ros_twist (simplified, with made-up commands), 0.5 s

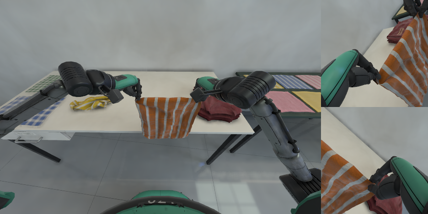R 438 -149 1095, 30 4 -95, 94 14 30, 0, tips 16 37 124, 22 48 125, 8 49 125, -13 47 122, -28 49 109. L 443 94 1095, 24 -17 -96, -78 55 -29, 0, tips 8 -52 122, 21 -44 123, 6 -59 131, -13 -47 122, -27 -49 109. Base. Head 0 43. Camera 104 0 1385, 70 0 -72, 0 -100 0

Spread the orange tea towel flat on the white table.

right_twist: {linear: {x: 0.000, y: 0.000, z: -0.001}, angular: {x: 0.00, y: 0.00, z: 0.00}}
right_gripper: {position: 0.000}
right_thumb: {thumb_x: 0.000, thumb_y: 0.000, thumb_z: 0.000}
right_index: {index_x: 0.000, index_y: 0.000, index_z: 0.000}
right_middle: {middle_x: 0.000, middle_y: 0.000, middle_z: 0.000}
right_ring: {ring_x: 0.000, ring_y: 0.000, ring_z: 0.000}
right_little: {little_x: 0.000, little_y: 0.000, little_z: 0.000}
left_twist: {linear: {x: -0.001, y: 0.000, z: 0.000}, angular: {x: 0.00, y: 0.00, z: 0.00}}
left_gripper: {position: 0.000}
left_thumb: {thumb_x: 0.000, thumb_y: 0.000, thumb_z: 0.000}
left_index: {index_x: 0.000, index_y: 0.000, index_z: 0.000}
left_middle: {middle_x: 0.000, middle_y: 0.000, middle_z: 0.000}
left_ring: {ring_x: 0.000, ring_y: 0.000, ring_z: 0.000}
left_little: {little_x: 0.000, little_y: 0.000, little_z: 0.000}
cmd_vel: {linear: {x: 0.090, y: 0.008}, angular: {z: -0.006}}
head: {pan: 0.00, tilt: 0.00}
